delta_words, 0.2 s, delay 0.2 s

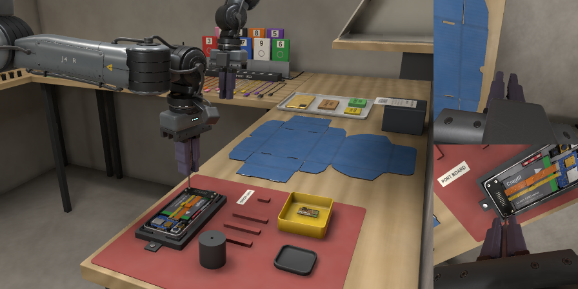R -67 353 762, -1 100 0, -69 0 -72, 12. L 20 300 1120, -8 99 -15, -90 0 44, 10. Base. Camera 426, -1 37 93, 100 2 0

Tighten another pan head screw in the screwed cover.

R up 1 away 1 cw 15 close 12 L right 0 open 1 B500500500
